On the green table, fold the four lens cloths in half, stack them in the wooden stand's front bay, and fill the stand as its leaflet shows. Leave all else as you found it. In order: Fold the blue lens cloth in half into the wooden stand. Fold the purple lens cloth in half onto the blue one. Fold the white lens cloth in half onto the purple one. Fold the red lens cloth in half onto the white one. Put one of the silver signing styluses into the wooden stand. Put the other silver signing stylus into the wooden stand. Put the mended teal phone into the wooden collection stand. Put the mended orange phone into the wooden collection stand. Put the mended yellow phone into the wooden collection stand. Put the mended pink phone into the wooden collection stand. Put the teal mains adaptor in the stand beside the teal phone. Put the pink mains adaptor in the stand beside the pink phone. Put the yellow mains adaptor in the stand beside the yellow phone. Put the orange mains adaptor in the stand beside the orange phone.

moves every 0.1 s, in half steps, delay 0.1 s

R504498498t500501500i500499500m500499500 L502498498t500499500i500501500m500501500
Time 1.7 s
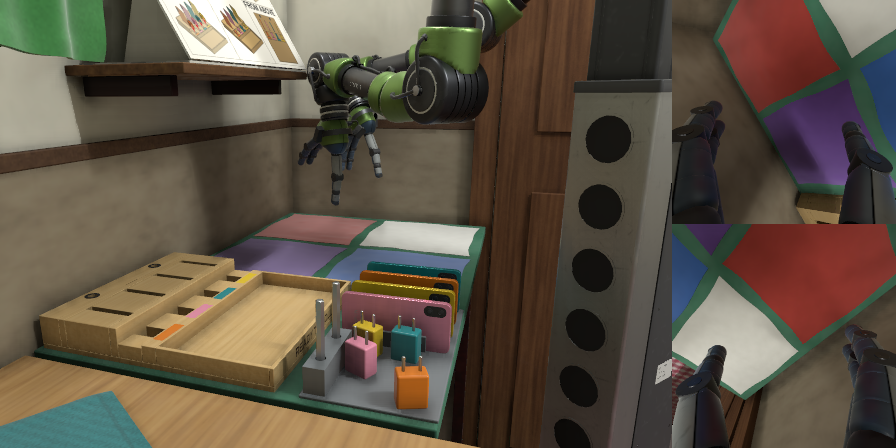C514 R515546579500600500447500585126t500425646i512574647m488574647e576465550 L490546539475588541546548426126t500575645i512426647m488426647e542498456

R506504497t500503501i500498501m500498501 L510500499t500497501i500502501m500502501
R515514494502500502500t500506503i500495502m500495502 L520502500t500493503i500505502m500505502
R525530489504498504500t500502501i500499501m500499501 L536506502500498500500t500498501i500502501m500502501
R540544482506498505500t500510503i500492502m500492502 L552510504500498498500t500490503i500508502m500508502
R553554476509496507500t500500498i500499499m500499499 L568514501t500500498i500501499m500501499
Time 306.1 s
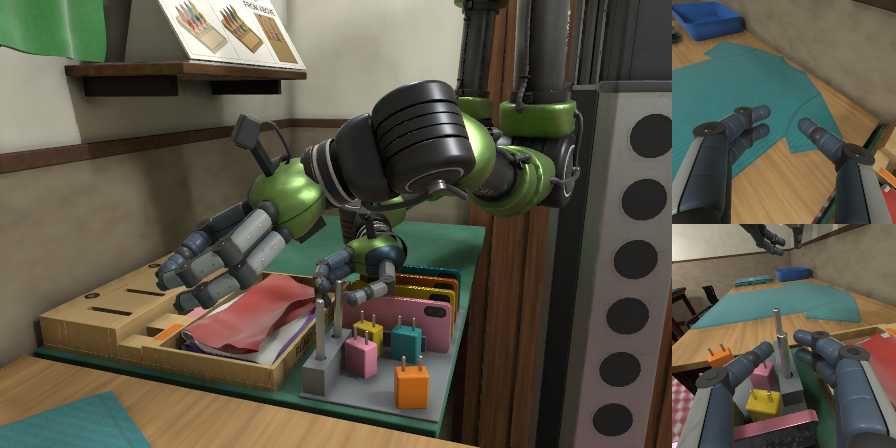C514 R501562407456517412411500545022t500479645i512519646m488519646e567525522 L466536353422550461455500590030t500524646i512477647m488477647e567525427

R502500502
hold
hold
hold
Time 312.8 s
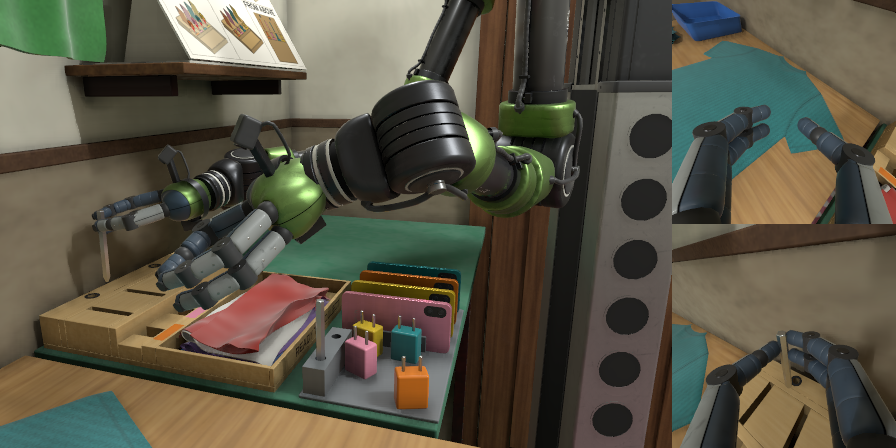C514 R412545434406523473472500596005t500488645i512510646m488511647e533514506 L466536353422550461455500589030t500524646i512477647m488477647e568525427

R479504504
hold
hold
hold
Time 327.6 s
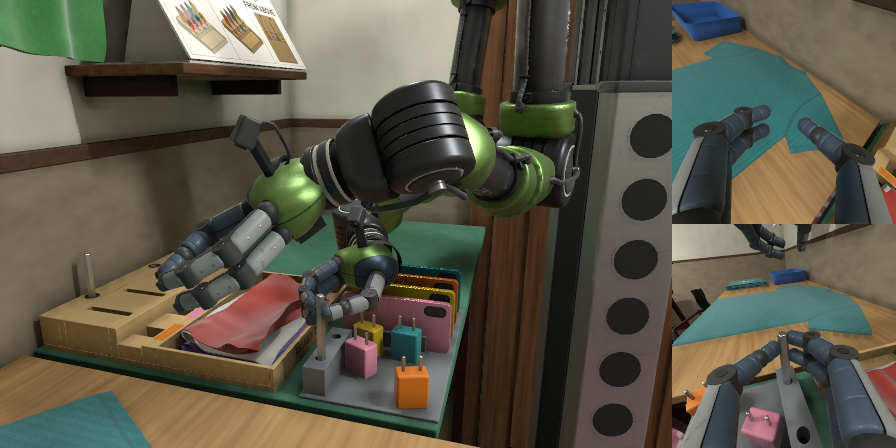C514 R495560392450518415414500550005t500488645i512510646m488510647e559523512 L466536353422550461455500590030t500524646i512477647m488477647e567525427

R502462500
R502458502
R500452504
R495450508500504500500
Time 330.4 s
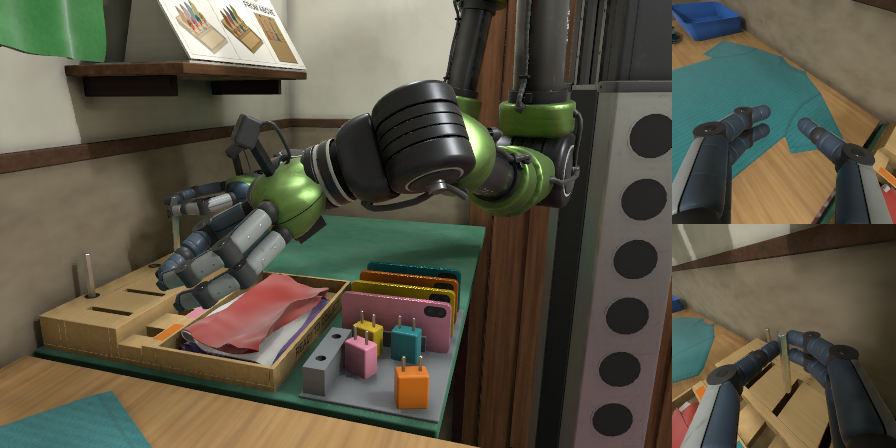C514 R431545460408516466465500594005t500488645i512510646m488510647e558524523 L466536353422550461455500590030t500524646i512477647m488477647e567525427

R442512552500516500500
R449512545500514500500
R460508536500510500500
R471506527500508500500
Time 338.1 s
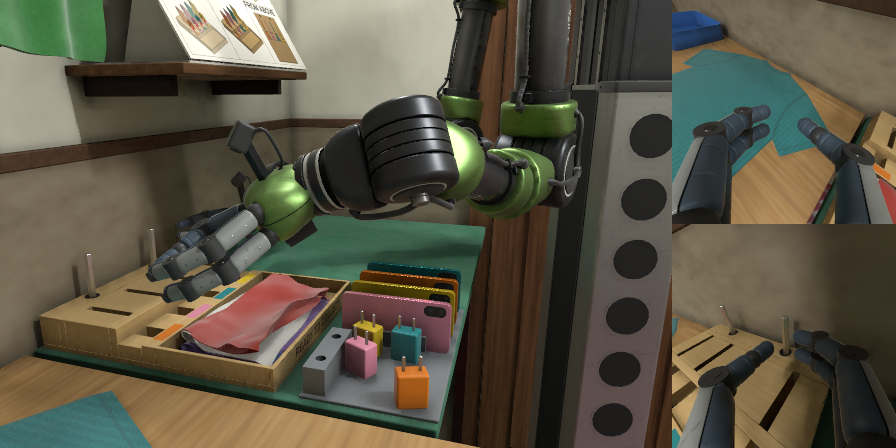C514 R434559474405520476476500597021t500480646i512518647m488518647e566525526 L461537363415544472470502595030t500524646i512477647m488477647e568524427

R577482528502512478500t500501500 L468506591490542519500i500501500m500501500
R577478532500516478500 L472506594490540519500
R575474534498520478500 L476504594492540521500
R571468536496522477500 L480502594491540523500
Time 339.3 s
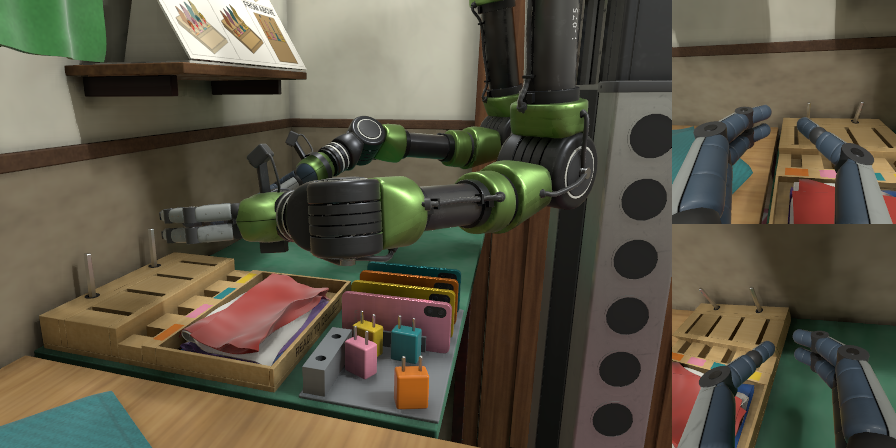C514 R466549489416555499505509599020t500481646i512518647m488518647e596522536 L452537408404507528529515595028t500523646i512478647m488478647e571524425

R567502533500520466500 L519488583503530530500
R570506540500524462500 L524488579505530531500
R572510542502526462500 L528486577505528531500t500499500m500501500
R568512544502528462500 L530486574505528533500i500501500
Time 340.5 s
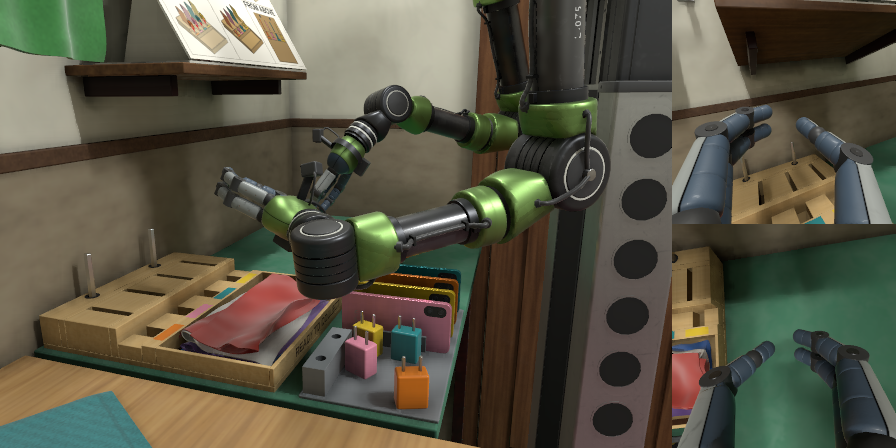C514 R489553503449584520537500593020t500481646i512518647m488518647e603519540 L464531438426466558552527581026t500522646i512479646m488479647e573524423

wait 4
R500500498
L500500498
R500500498
R500500498
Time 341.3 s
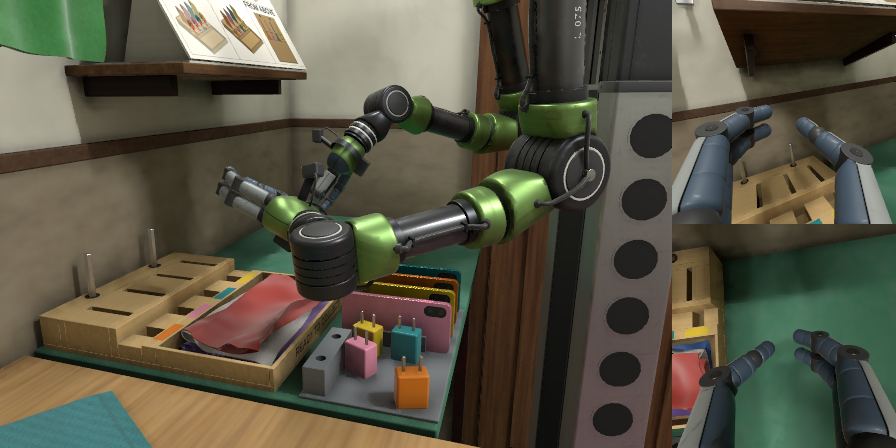C514 R489553502449584520537500593020t500481646i512518647m488518647e603519540 L464531438427466559552527581026t500522646i512479646m488479647e573524423

hold
hold
hold
B498502500
B492509501
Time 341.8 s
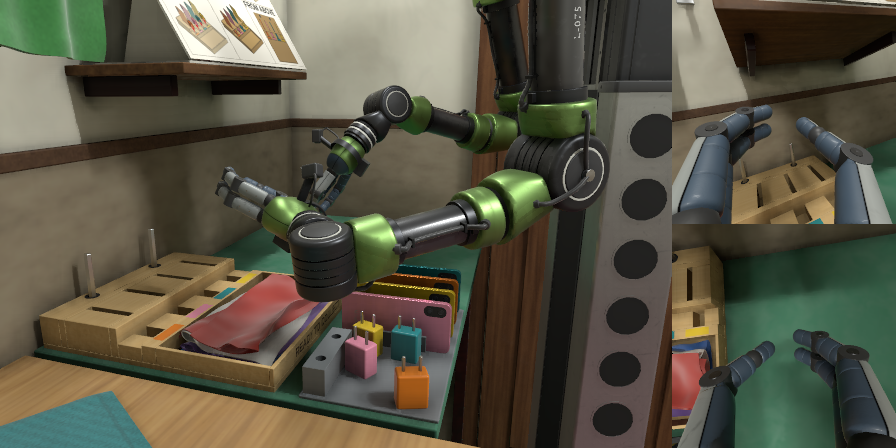C514 R489553502449584520537500593020t500481646i512518647m488518647e603519540 L464531438427466559552527581026t500522646i512479646m488479647e573524422

B483518503
B474526504
B467534505
B462540506
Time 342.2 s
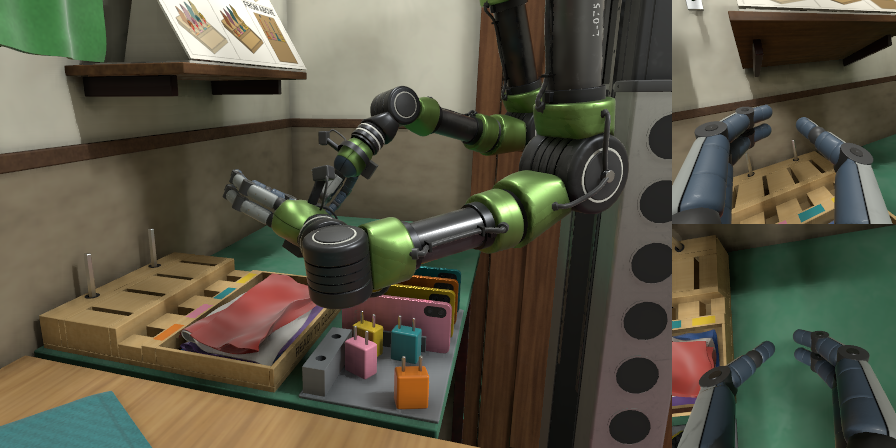C514 R496553492449584519536500593020t500481646i512518647m488518647e611519529 L471531428426466558551527581026t500522646i512479646m488479647e583524411

B459544506
B457545506
B457545507
B459542507
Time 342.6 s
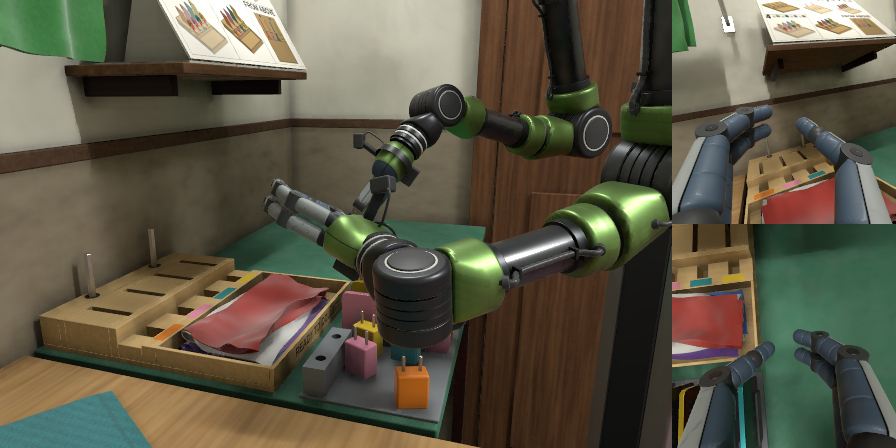C514 R512553469449584519534500594020t500481646i512518647m488518647e627519508 L489531404425466556550527582026t500522646i512479646m488479647e601524389

B463538506
B469532505
B476525503
B485516502
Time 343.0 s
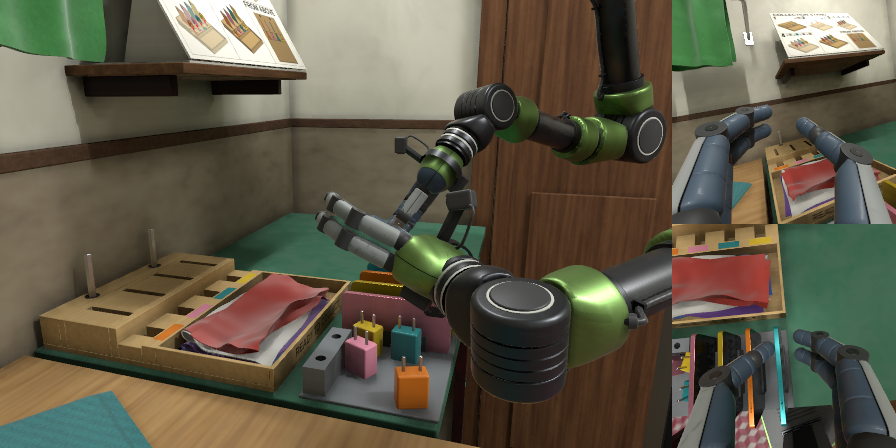C514 R527553450448583518533500595020t500481646i512518647m488518647e639519493 L504531384424465555548527583026t500522646i512479646m488479647e614524374

B494507501
hold
hold
hold
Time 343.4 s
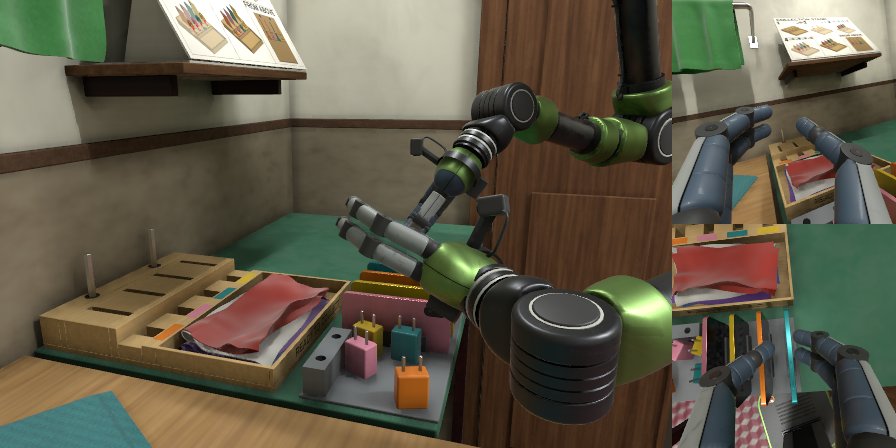C514 R528553447448584518532500595020t500481646i512518647m488518647e640519491 L506531382424466555548527583026t500522646i512479646m488479647e616524372

hold
hold
hold
hold
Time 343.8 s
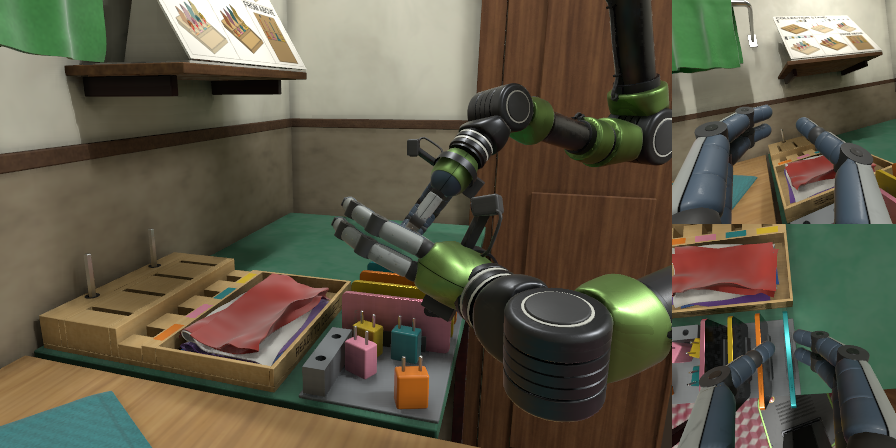C514 R528553447448584518532500595020t500481646i512518647m488518647e640519491 L506531382424466555548527583026t500522646i512479646m488479647e616524372

hold
hold
hold
hold
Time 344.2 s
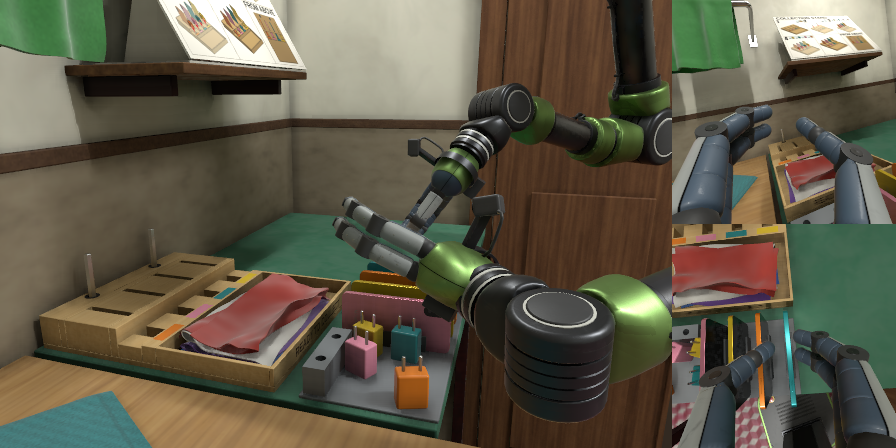C514 R528553447448584518532500595020t500481646i512518647m488518647e640519491 L506531382424466555548527583026t500522646i512479646m488479647e616524372

hold
hold
R502508502
R500516502
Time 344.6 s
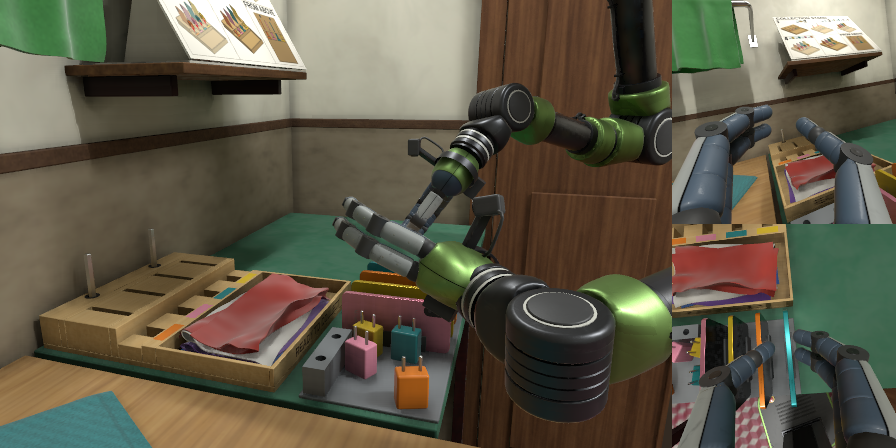C514 R528553447448584518532500595020t500481646i512518647m488518647e640519491 L506531382424466555548527583026t500522646i512479646m488479647e616524372

R500530504
R499540506500498500500
R499548506
R497550506
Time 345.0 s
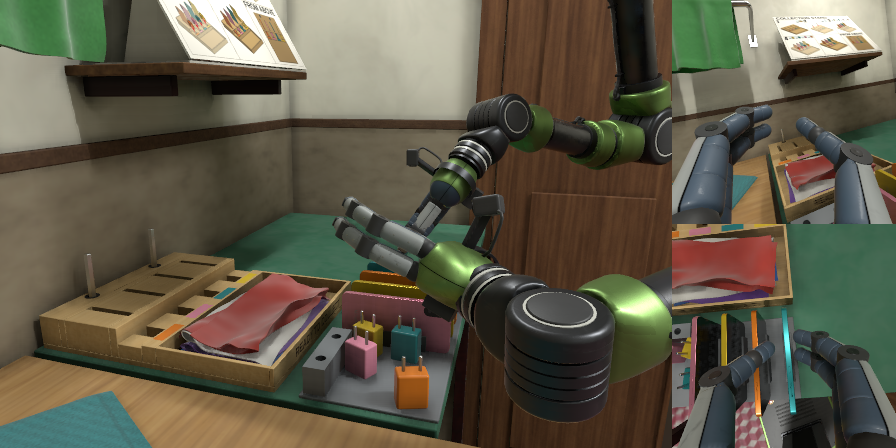C514 R528559448448584517532500595020t500481646i512518647m488518647e641519490 L506531382424466555548527583026t500522646i512479646m488479647e616524372

R495550506
R496546504
R494540503
R494532503
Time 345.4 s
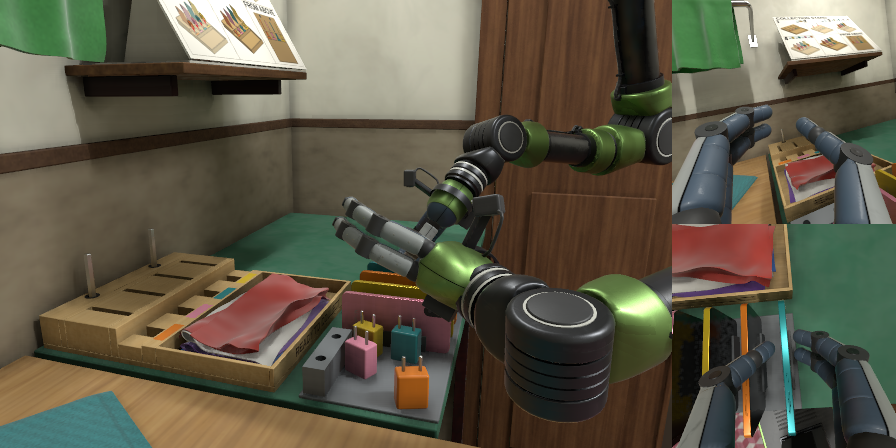C514 R527567449448584517532500595020t500481646i512518647m488518647e641519490 L506531382424466555548527583026t500522646i512479646m488479647e616524372

R496524504
R496516502
hold
hold
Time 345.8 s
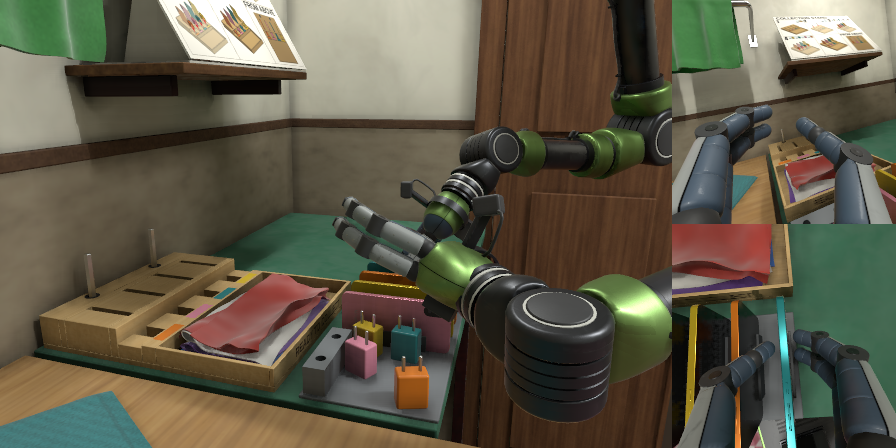C514 R526570449448584517532500595020t500481646i512518647m488518647e640519489 L506531382424466555548527583026t500522646i512479646m488479647e616524372

Rt500499500
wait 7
Rt500505500i500495500m500494500
hold
Rt500505500i500495500m500494500
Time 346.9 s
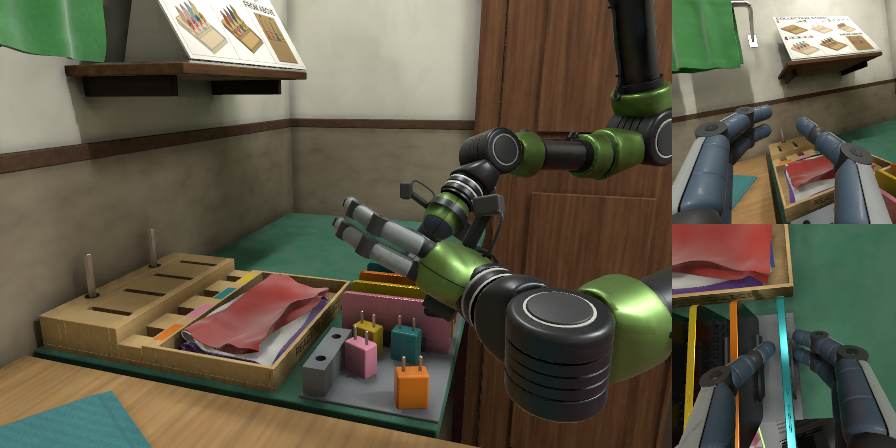C514 R526570449448584517532500595014t500484646i512516647m488515647e640519489 L506531382424466555548527583026t500522646i512479646m488479647e616524372

R502500500t500505500i500495500m500493499
Rt500505500i500495500m500494499
Rt500505500i500495500m500494500
Rt500500499i500495500m500499500
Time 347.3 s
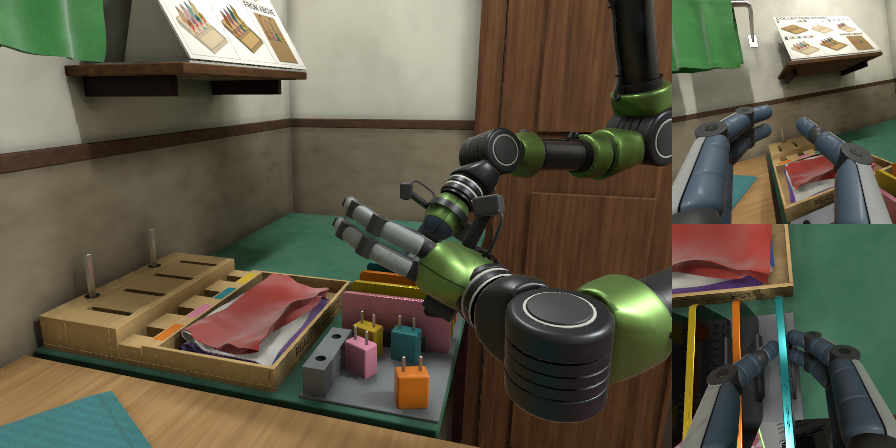C514 R526570449448584517532500595005t500488646i512511647m488511648e640519489 L506531382424466555548527583026t500522646i512479646m488479647e616524372

Rt500504498i500497499m500496498
Rt500513494i500492496m500490495
Rt500521490i500487493m500485493
Rt500522488i500485492m500483492
Rt500520489
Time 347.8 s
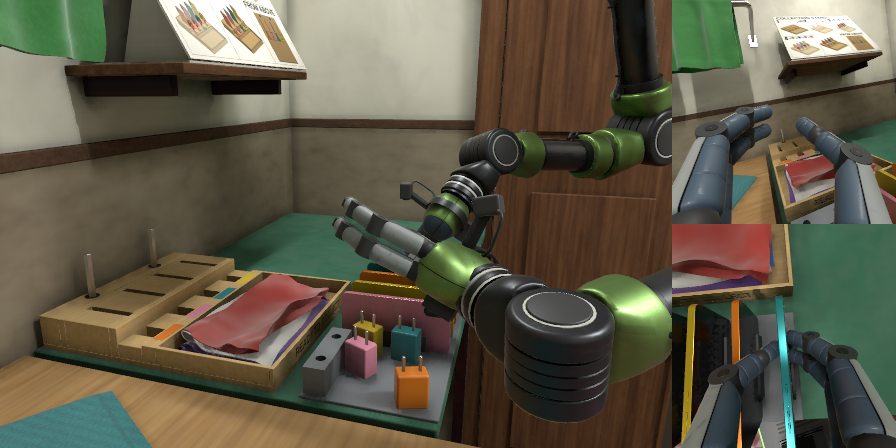C514 R526570449448584517532500595002t500490645i512510646m488510647e640519489 L506531382424466555548527583026t500522646i512479646m488479647e616524372

Ri500484493
Rt500519490
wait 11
R502490500
R502484500
R502472500
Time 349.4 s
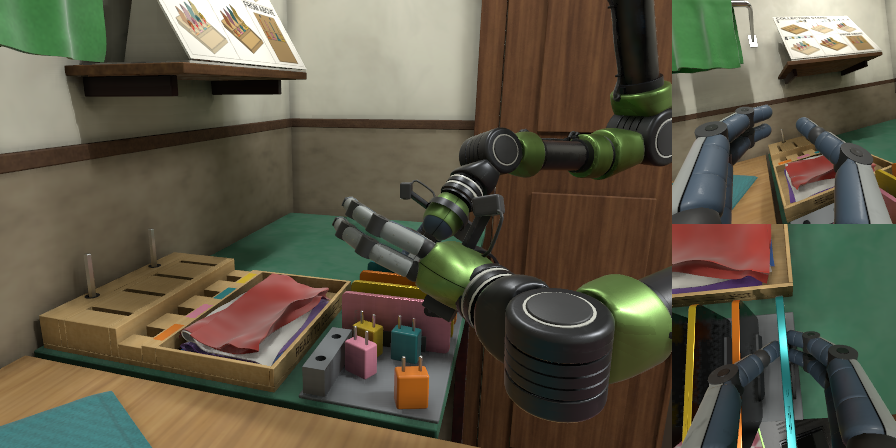C514 R526569449448584517532500595002t500490645i512510646m488510647e640519489 L506531382424466555548527583026t500522646i512479646m488479647e616524372

R500462498
R498448498
R496438496498500498500
R491424493496502498500
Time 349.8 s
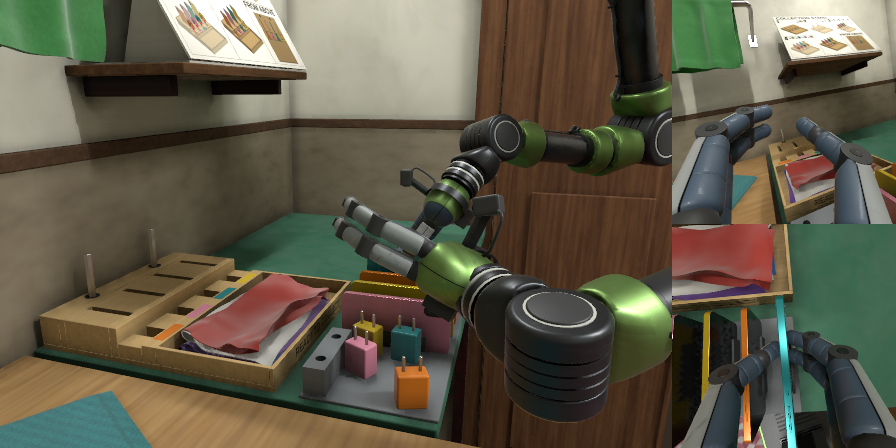C514 R526562449448584517532500595002t500490645i512510646m488510647e640519489 L506531382424466555548527583026t500522646i512479646m488479647e616524372

R485416490494502495500
R477418485492502495500
R472424483489502493500t500518491i500483492m500482491
R459430473485504490500
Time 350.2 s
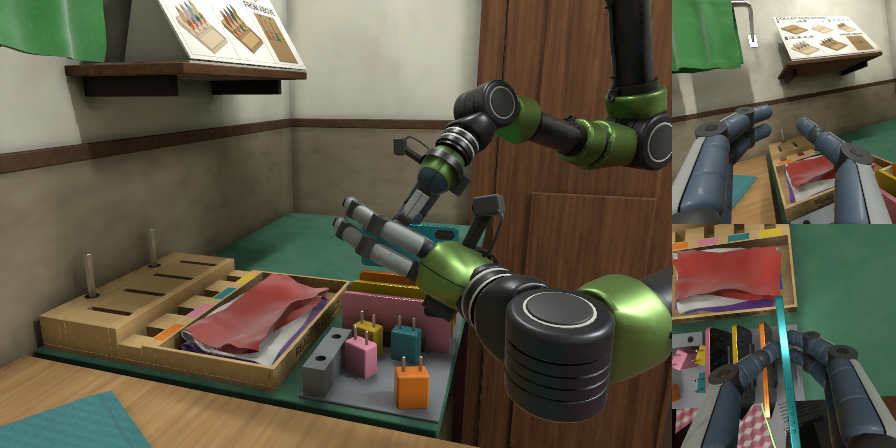C514 R522550447451586514533503594002t500490645i512510646m488510647e634522486 L506531382424466555548527583026t500522646i512479646m488479647e616524372

R445434466481506488500
R430438458475506485500
R421440451472508483500
R413442446468508480500 L502500502
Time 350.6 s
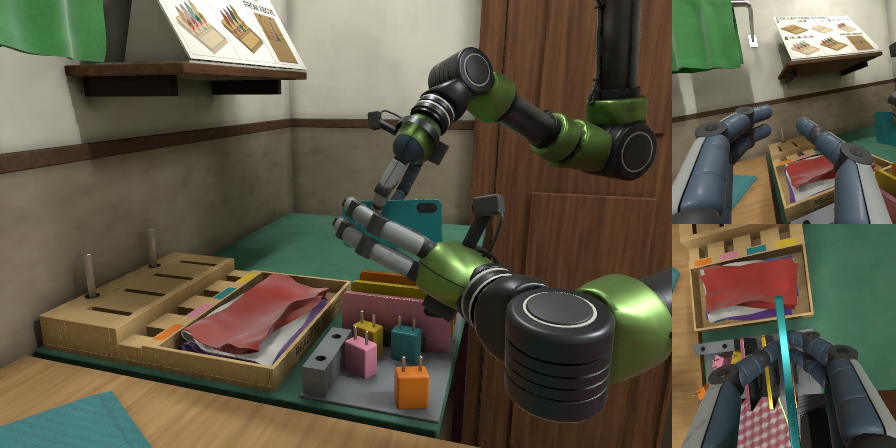C514 R512540440458590505536512592002t500490645i512510646m488510647e618525479 L506531382424466555548527583026t500522646i512479646m488479647e616524372

R410444444468508478500 L505502509500500502500
R410448444468508478500 L511508527501502506500
R411452444468508480500 L517516548503504512500
R419460449470508483500 L523522571502506516500
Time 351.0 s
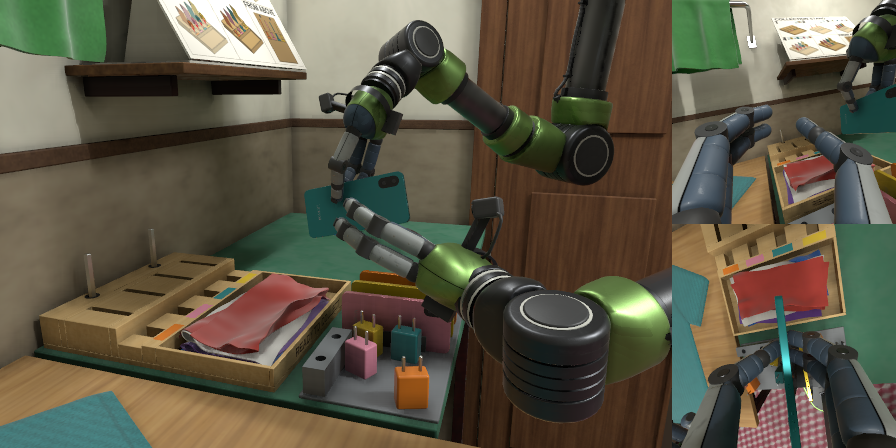C514 R497532431468594490543524587002t500490645i512510646m488510647e596524473 L507532385425463555548528583026t500522646i512479646m488479647e617524372

R430466456473506485500 L525526583502506518500
R445474466479506488500 L525524583502506518500
R462480476485504490500 L522518577502504516500
R477486485490502495500 L511508566501504512500
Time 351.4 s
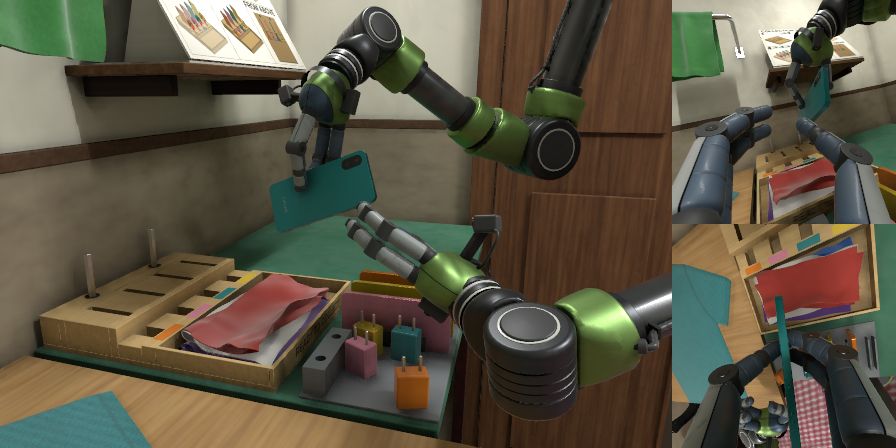C514 R487528424475595479548531582002t500490645i512510646m488510647e583521470 L510536398431455557547531582026t500522646i512479646m488479647e619524370

R491492493 L500498554
L491492543500502504500
L486488533
L490490521
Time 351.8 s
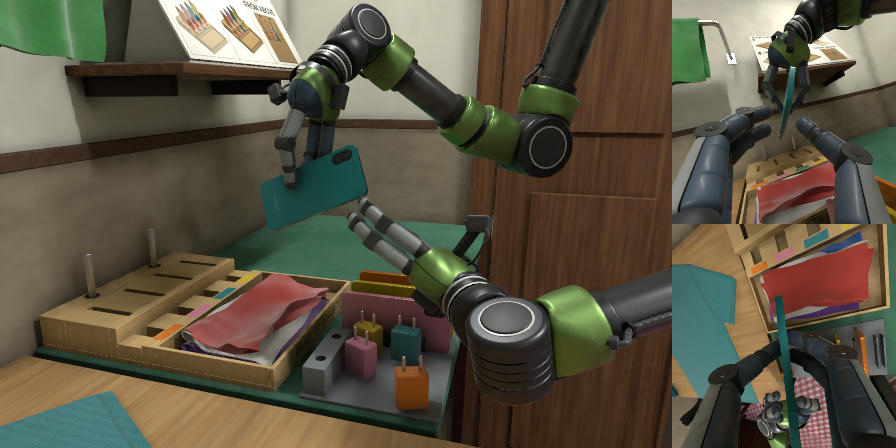C514 R486527423476594477548532581002t500490645i512510646m488510647e581521469 L510535406433453557547532582026t500522646i512479646m488479647e619524368

hold
hold
hold
hold
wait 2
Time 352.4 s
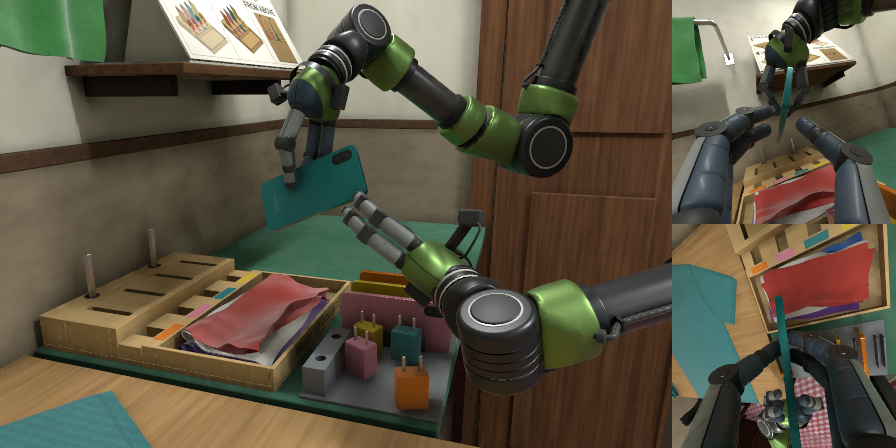C514 R486527423476594477548532581002t500490645i512510646m488510647e582521469 L509535407433453557547533582026t500522646i512479646m488479647e618524367

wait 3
L498496504500500504500i500501500
L493494507497500506500i500500501
L487490513495500508500t500496499i500502499m500503499
L484488516493500507500t500497500i500503500m500503500
L480484520495500508500t500494498i500505498m500504499
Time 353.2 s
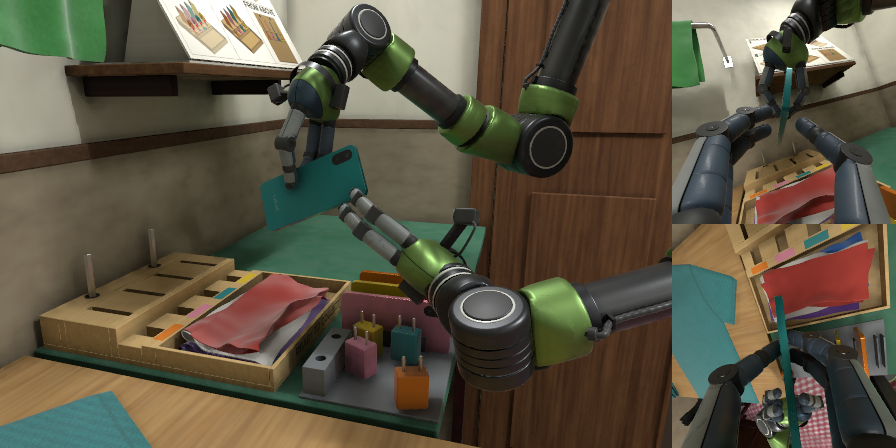C514 R486527423476594477548532581002t500490645i512510646m488510647e582521469 L507534409435452558546536581022t500520645i512480646m488481646e616524367

Rt500517492m500481490 L480482522t500499500i500502500m500502500
L480482520t500496499i500503499m500503499
L484486516t500501501i500500501m500501501
L489488513t500497500i500502500m500502500
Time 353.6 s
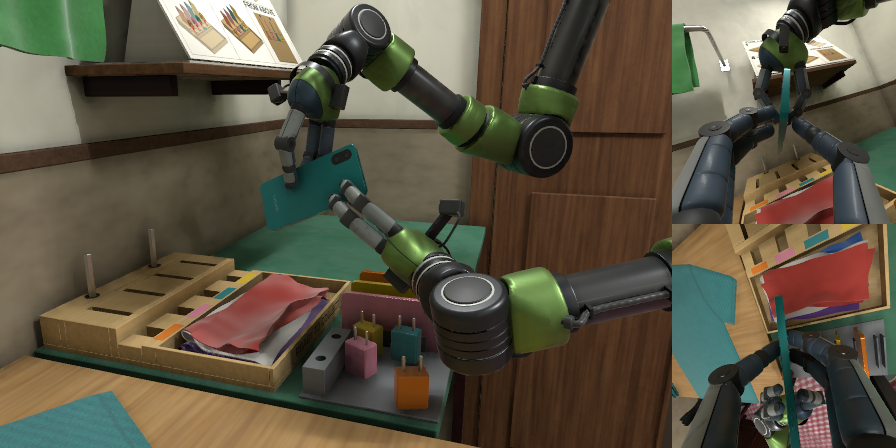C514 R486527423476594477548532581002t500490645i512510646m488510647e582521469 L503531412436451559545538581016t500517645i512483646m488483646e613525366

L493490509t500502501i500498501m500499501
Li500500501m500499500
L500496504m500499500
Lt500501500
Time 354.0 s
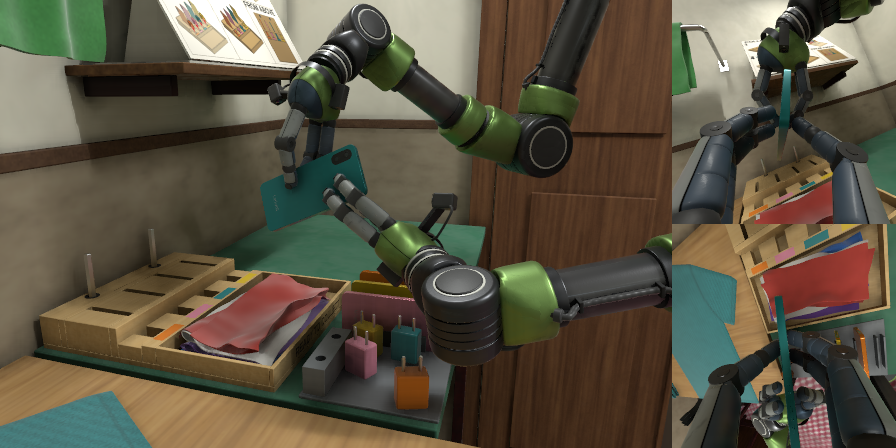C514 R486527423476594477548532581002t500490645i512510646m488510647e582521469 L502530413436451559545538581018t500518645i512483647m488483646e612525366

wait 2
Lt500495500i500506499m500505500
hold
Li500506499
Lt500495500i500505500m500505500
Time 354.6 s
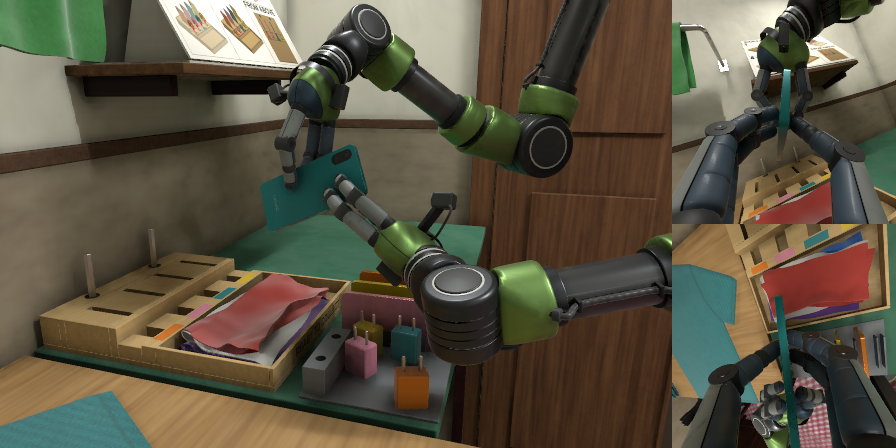C514 R486527423476594477548532581002t500490645i512509646m488510647e582521469 L502530413436451559545538581010t500514645i512488646m488487646e612525366

Lt500495500i500504500m500505500
Lt500495500i500499500m500505500
Lt500499500i500501500m500501500
Lt500491495i500509496m500507496
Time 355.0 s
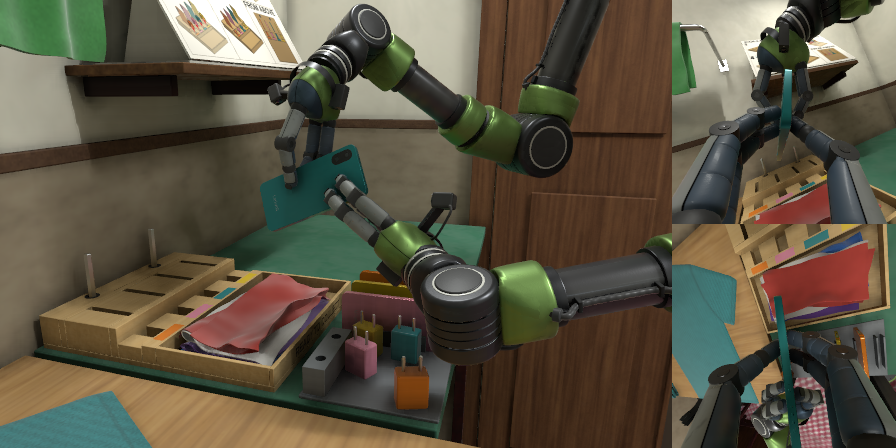C514 R486527423476594477548532582002t500490645i512509646m488510647e582521469 L502530413436451559545538581006t500511646i512488647m488489647e612525366

Lt500482490i500517493m500515493
Lt500476486i500521490m500519490
Lt500478487
Lm500519491
